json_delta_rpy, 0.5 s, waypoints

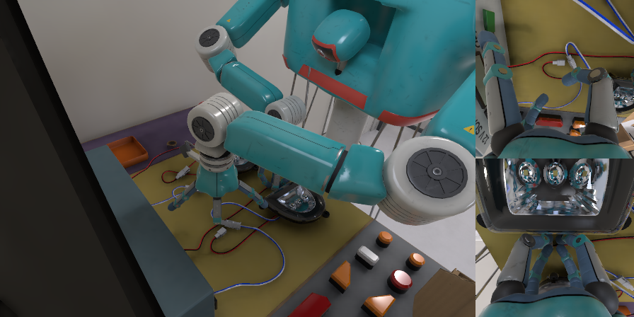R 265 32 891, 0 0 -100, 82 -57 0, 12, tips 0 -13 123, 12 0 123, 0 13 123, -13 0 123. L 463 98 964, 0 0 -100, -43 -90 0, 33, tips 0 23 111, 92 0 112, 0 -24 111, -96 0 108. Base. Camera 621 440 1403, -39 -67 -63, -88 48 3

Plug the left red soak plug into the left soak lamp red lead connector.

{"right": {"position": {"x": -4.9, "y": 3.1, "z": 19.5}, "rotation": {"roll": -0.1, "pitch": 0.0, "yaw": -1.1}, "thumb": {"thumb_x": 0.0, "thumb_y": 0.1, "thumb_z": -0.7}, "index": {"index_x": 2.8, "index_y": 0.0, "index_z": 1.1}, "middle": {"middle_x": 0.0, "middle_y": 0.6, "middle_z": 0.5}, "ring": {"ring_x": 0.1, "ring_y": 0.0, "ring_z": -0.5}}, "left": {"position": {"x": 0.0, "y": 0.2, "z": 0.1}, "grip": 0.27, "thumb": {"thumb_x": 0.0, "thumb_y": 0.3, "thumb_z": 0.5}, "index": {"index_x": 3.9, "index_y": 0.0, "index_z": -3.9}, "middle": {"middle_x": 0.0, "middle_y": -0.1, "middle_z": -0.1}, "ring": {"ring_x": 0.3, "ring_y": 0.0, "ring_z": 0.3}}, "base": {"forward": -0.1, "left": 0.0, "turn_left": 0.0}}
